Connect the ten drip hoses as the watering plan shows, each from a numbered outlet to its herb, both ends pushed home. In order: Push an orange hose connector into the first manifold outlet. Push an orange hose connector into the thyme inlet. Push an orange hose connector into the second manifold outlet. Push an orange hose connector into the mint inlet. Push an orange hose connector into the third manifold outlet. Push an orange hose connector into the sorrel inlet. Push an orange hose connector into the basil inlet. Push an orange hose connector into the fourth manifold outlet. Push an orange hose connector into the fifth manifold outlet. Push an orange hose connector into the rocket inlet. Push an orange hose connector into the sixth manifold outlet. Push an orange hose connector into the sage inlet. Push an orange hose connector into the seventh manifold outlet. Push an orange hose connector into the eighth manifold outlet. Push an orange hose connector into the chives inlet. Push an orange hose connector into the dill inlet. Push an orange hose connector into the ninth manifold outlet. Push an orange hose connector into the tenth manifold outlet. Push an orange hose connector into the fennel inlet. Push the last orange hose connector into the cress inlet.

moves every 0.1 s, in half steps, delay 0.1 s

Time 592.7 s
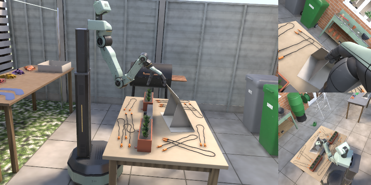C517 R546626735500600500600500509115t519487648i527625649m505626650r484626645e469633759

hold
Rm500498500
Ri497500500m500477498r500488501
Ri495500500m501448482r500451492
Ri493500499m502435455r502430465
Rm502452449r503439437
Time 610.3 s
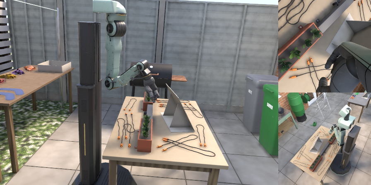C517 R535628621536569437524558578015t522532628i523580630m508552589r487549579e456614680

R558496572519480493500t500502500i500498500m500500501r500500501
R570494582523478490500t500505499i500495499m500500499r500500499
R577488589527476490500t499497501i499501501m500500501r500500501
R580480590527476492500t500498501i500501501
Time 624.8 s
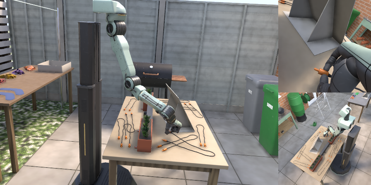C517 R568690625486597518577500564003t522540628i524569631m508553576r486551568e496604645

R481488546498474498500
R469492570497462496500
R460494588497452496500i501496498
R452496603500444498500t500505498i501495497r500501499
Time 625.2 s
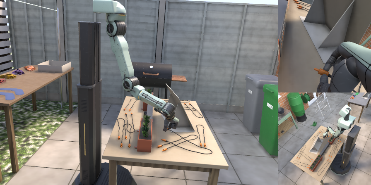C517 R563688637484598512561500579003t523539628i524569631m508553576r486551568e493606651

R449500610500442500500i501494497
R455508597500448500500t501507498i501494497
R462516579500458500500t501507497i501493496
R474520553502472500500t501508497
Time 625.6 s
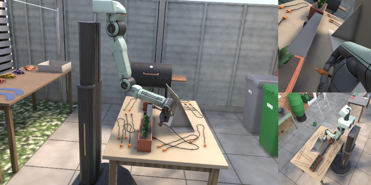C517 R553688658483598503524501597002t522540628i524568630m508553576r486552567e487610662

R486522529502482500500t501506498i501494497m500501499
R494516513502490502500t501507497i501493497
Rt501504498i501496498
Ri501497498
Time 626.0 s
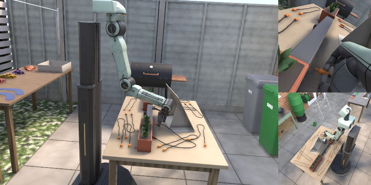C517 R550692664482598502512500599002t523540628i524568630m508554575r486552567e486611664

Rt500502499i500497499m500500501
hold
R492500499500496500500r500499501
R482500501500494500500t500503499
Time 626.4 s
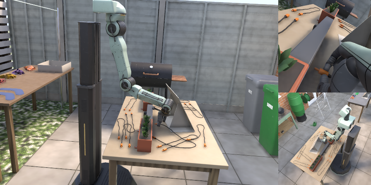C517 R549692664482598502512500599003t523539628i524569631m508554576r486552567e486611664

R482500501500496498500
R486500502500498500500
R490500502t500505499i501496498m500499501
R492500501
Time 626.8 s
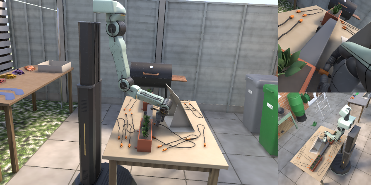C517 R546692664482598502509500600003t523539628i524569631m508554576r486551568e484611665

R494502499
R494502501
hold
Rt501505498i501494497m500500499
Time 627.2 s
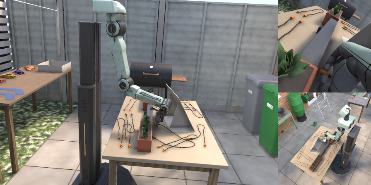C517 R545692664482598502509500600002t522540628i525569631m508553577r486551568e483612666

Rt501506498r500501499
Rt501507497i501493496
R496502501t502510496i502490495
R494502499500504500500t503517492i504484491m500500501r501499501
R492502499500508500500t504523487i505478486
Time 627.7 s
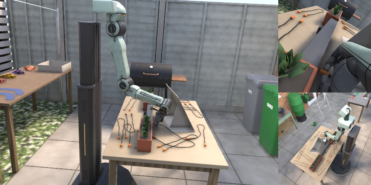C517 R545692664482598502509500600002t522540628i524568631m508553576r486552567e483612666

R488502500500508500500
R486502500500508500500t504523488m500501499r500500499
R484502499500508500500i505478486
R484502499500510500500
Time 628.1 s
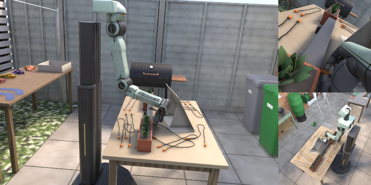C517 R544693664482598503515500599000t521542627i525568630m508554577r487551568e480612666

R480502501500510500500
R478504502500508500500
R476504500
R474504500
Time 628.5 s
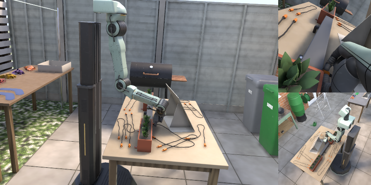C517 R543693664483598504522500598000t520543627i524568631m508554576r487551567e477613668

R476504502
R476504502
hold
hold
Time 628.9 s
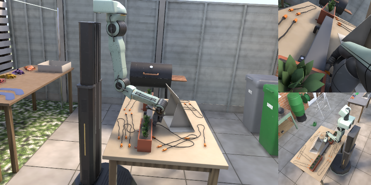C517 R542692664483598504523500597000t519543627i524569631m508554576r487551567e475613668

R494502501t505516492i504482490
R507500503t502506498i501493497
R508500501t499500500i500500501
Ri500501500
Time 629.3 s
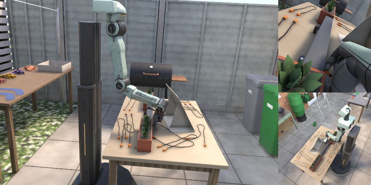C517 R542692664482598504522500597000t519542628i524568631m508554576r487551567e477613668

R506500501t499500499
R506496501t500500499i500501499
R506486499t500498499i500503499
R504474499t501494500i499509499m500499504r500499503
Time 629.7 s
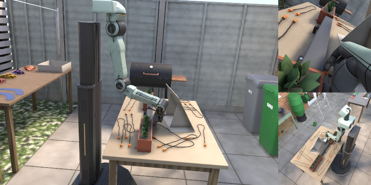C517 R543692664482598504522500597003t519540628i524570631m508554576r487551567e477613668

R506460499t502490501i499510500m500498508r500499506
R510450496t503493501m500498509r500499506
R520462474494500501500t502497501m500499508r500499507
R530480448488502504500m500500506r500499506
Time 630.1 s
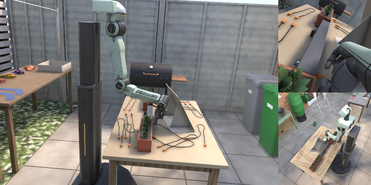C517 R544684664483598504522500597015t521532628i523580631m508552583r487550573e477613668

R539490427485502507500r500499505
R545496414483502505500
R548496409481502505500t501500500
R546492409479502506500m500500501r500500501
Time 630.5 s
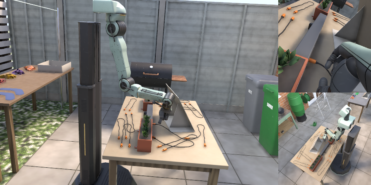C517 R552681648480598494523511597016t522532629i523581631m508552589r487549579e487610662

R544488408477502506500
R542484412477502506500
R538484423478502504500
R532486438482500503500
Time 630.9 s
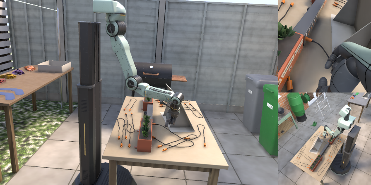C517 R561678628474594479524528593016t522532629i523581631m508552590r487549580e500604652

R523494458486500502500
R516500473488500502500
R506502487492500501500
hold
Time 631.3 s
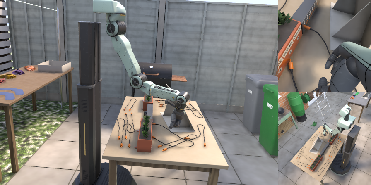C517 R567677617472591469524538589016t522532629i523581631m508552590r487549580e507599648

hold
R488496516500504500500t500498500i500501500
R475492534500508500500t500497500i500503500
R465492556500508500500t500497500
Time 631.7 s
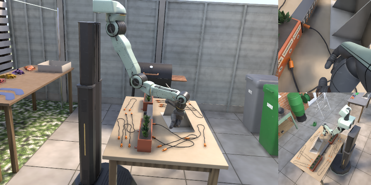C517 R566676617471590468525539589016t522532629i523581631m508552590r487549580e506600649

R457490574500510500500
R454488591500512500500
R453484599502512500500
R456480602502510500500
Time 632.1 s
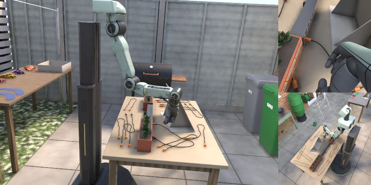C517 R558674633470591470532539586020t522529629i523584631m508552590r487549580e493608660

R461480606502510500500
R462478605502512502500
R462476605502512502500
R464476605502512502500
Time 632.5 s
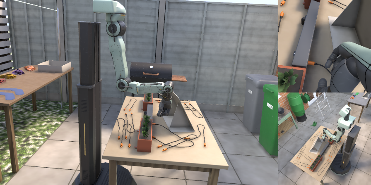C517 R549669656468591473539539583020t522529629i523584631m508552590r487549580e478613670

R464478605502512502500
R463478605502512502500
R460480604500512502500
R464486591500510502500
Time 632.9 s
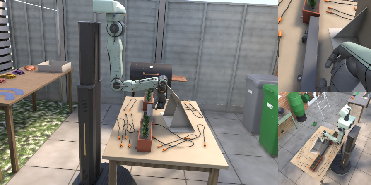C517 R541664679466591476546539580020t522529629i523584631m508552590r487549580e466614675

R469494572502508502500
R476498553504508501500
R483500535
R491500518502502502500
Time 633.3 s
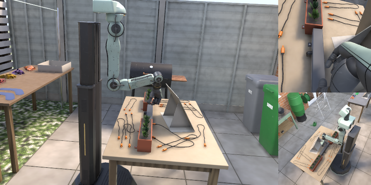C517 R534662695463590478551540576020t522529629i523584631m508552590r487549580e459614675

hold
hold
R500500500
hold
B496500496
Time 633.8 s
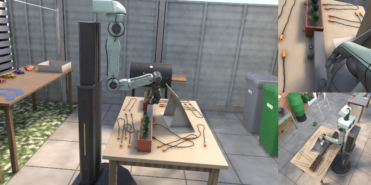C517 R533662698463590479552539576020t522529629i523584631m508552590r487549580e458614675

B490500488
B482500480
B475501472
B468501465
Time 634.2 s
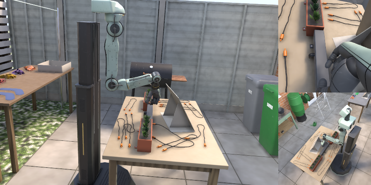C517 R530662696462590480554540574020t522529629i523584631m508552590r487549580e454614675

B462501459
B457502452
B452502446
R498498501500502500500 B448503444
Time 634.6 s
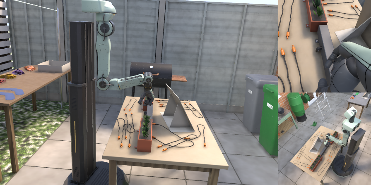C517 R515662688459590485563539567020t522529629i523584631m508552590r487549580e438614677

R498498501 B444503439
B442503437
B441504435
R500500500 B441504434
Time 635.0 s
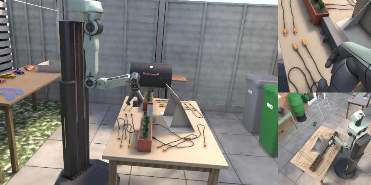C517 R491662681457590493575539554020t522529629i523584631m508552590r487549580e414614684

B441504437
B442503439
B445503441
B448503443
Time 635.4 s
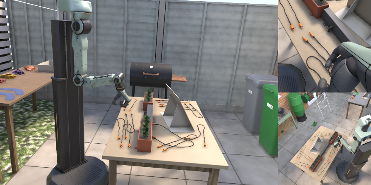C517 R466662677457590502584539538020t522529629i523584631m508552590r487549580e390614697

R503502500 B452503447
B457502453
B463502460
R503500500 B469502466
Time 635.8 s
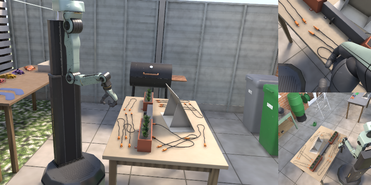C517 R444662679458590509589539523020t522529629i523584631m508552590r487549580e373614710

B475501474
B482501483
R503502500 B490501489
hold
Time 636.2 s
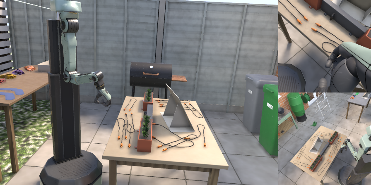C517 R433662682459590512591539515020t522529629i523584631m508552590r487549580e365614719

R502502497500498500500 B504501494
R501500498 B510501488
B515500479
B521500472
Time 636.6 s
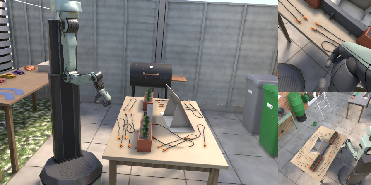C517 R433662680459590512591539515020t522529629i523584631m508552590r487549580e365614718

B527500466
B532499460
R500502496 B537499453
R500500496500502500500 B541498449
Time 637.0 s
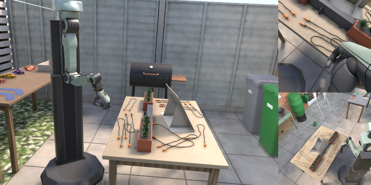C517 R434662664460590516592539506020t522529629i523584631m508552590r487549580e370614708

B545498444
B549497441
B553497437
B555496435
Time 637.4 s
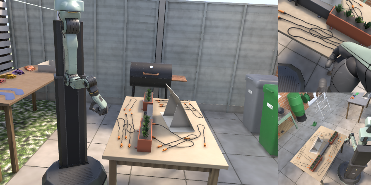C517 R432662635464590522592539491020t522529629i523584631m508552590r487549580e376614689

B557496433
B559496432
R498500500 B560495432
B560495431
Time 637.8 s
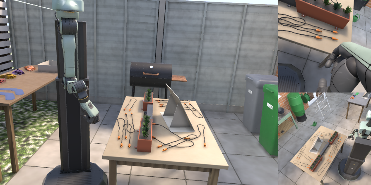C517 R423662600469590529588539473020t522529629i523584631m508552590r487549580e378614664

B560495434
B559495435
B558496437
B556496440
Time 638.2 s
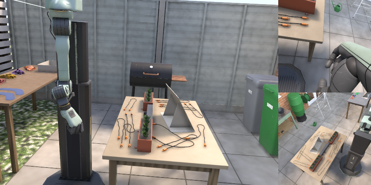C517 R406662565476590535580539455020t522529629i523584631m508552590r487549580e376614637

B554496441
B551496445
B547497450
B543497454
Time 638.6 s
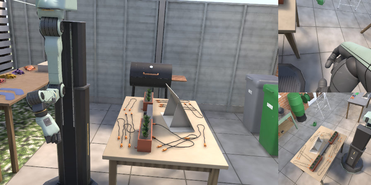C517 R384662537483590539570539441020t522529629i523584631m508552590r487549580e369614614

B538497458
B533498464
B529498471
B524498476
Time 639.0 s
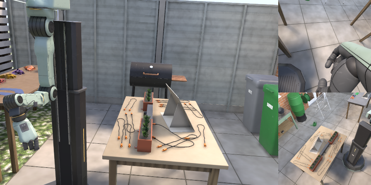C517 R366662520489590541561539432020t522529629i523584631m508552590r487549580e361614598

B518499483
R504500503 B512499490
B506499494
B502499498
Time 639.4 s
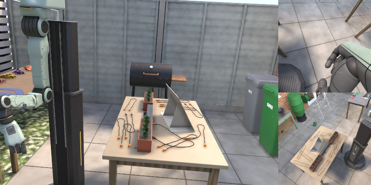C517 R357662513491590542557539428020t522529629i523584631m508552590r487549580e357614591

B503499503
B507499508
B511499516
B515499523
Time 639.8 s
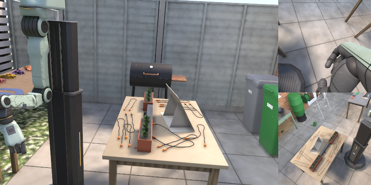C517 R357662512490590542558539428020t522529629i523584631m508552590r487549580e356614590

B519500530
R502500499500498500500 B522500538
B525500544
B529501549
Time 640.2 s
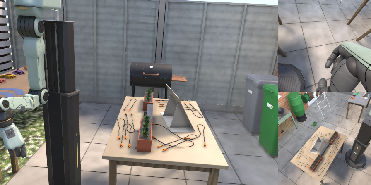C517 R360662504488590541563539433020t522529629i523584631m508552590r487549580e353614582

B532501556
B535502559
B538502563
B540503566
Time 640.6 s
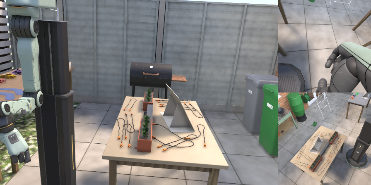C517 R368662492482590539572539442020t522529629i523584631m508552590r487549580e351614568

B542504569
R502500500 B545504569
B546504568
B547504570
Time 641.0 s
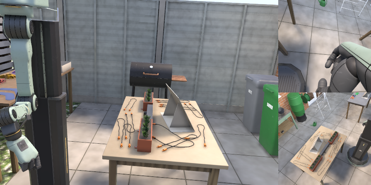C517 R383662477475590534581539457020t522529629i523584631m508552590r487549580e351614549

B548505571
B548505571
B549505569
B549505568
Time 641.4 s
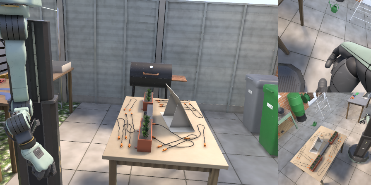C517 R402662465468590528589539476020t522529629i523584631m508552590r487549580e356614528

B548505567
B548505564
B547504562
B545504561
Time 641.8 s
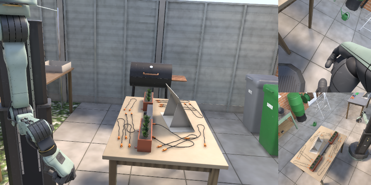C517 R424662456463590521592539495020t522529629i523584631m508552590r487549580e365614507

B543504559
B542504557
B540503553
B538503550
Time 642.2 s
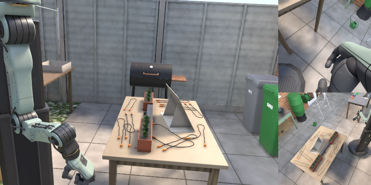C517 R445662452459590513591539513020t522529629i523584631m508552590r487549580e377614491

B535503546
B532503542
B529502536
B525502530
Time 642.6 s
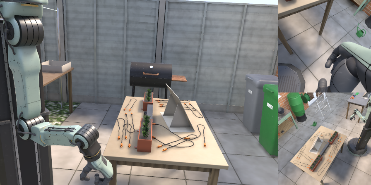C517 R462662452458590506588539528020t522529629i523584631m508552590r487549580e389614480

R499500499 B522502526
B519501522
B515501516
B511501513
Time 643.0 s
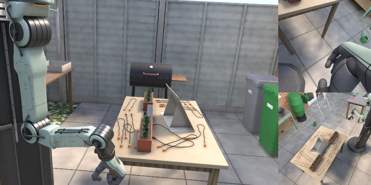C517 R473662453457590502585539536020t522529629i523584631m508552590r487549580e397614474

B508501509
B504501505
B502501503
R497498500 B503501507
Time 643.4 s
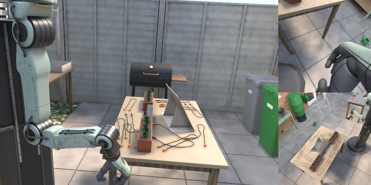C517 R477662453457590501584539539020t522529629i523584631m508552590r487549580e401614471

B508501513
B512501518
B516501519
B520501523
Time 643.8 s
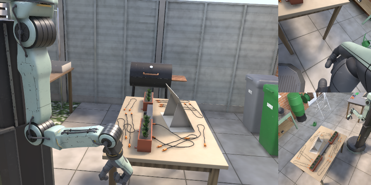C517 R480662455458591499582539542020t522529629i523584631m508552590r487549580e403614470

B525501526
R501500502 B528501529
B531501533
B534501538
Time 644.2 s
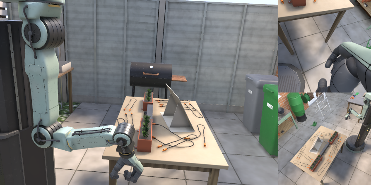C517 R491662458458590494577539551020t522529629i523584631m508552590r487549580e413614465

B537501542
B540501546
B543502551
B545502555
